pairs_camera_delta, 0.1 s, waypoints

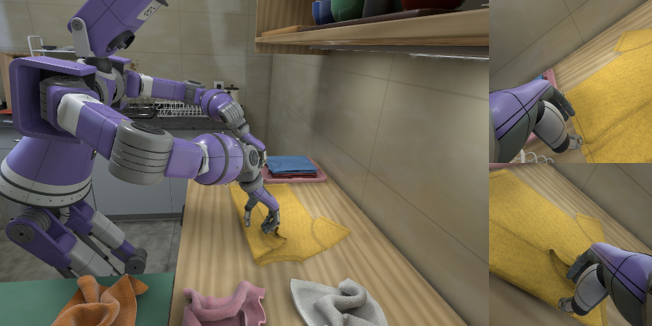R 35 180 833, -28 90 33, 94 19 28, 35, tips 15 22 124, 21 72 125, 4 72 125, -12 72 122. L 30 15 1077, -14 92 36, -97 -6 -23, 35, tips 15 -22 124, 21 -72 125, 4 -71 126, -12 -72 122. Base. Camera 528, 4 -92 -38

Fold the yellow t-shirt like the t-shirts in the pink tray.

R: position x=+1 y=+7 z=+3 rotation rx=+0.2 ry=+0.1 rz=-0.4 grip=+1 thumb thumb_x=+0 thumb_y=-1 thumb_z=+0 index index_x=+0 index_y=+0 index_z=+0 middle middle_x=+0 middle_y=+0 middle_z=+0 ring ring_x=+0 ring_y=-1 ring_z=+0 | L: position x=+0 y=+0 z=+0 rotation rx=+0.2 ry=-0.2 rz=+0.3 grip=-1 thumb thumb_x=-1 thumb_y=+1 thumb_z=+0 index index_x=+0 index_y=+0 index_z=+0 middle middle_x=+0 middle_y=-1 middle_z=-1 ring ring_x=+0 ring_y=+1 ring_z=+0 | base forward=+0 left=+0 turn_left=+0.0
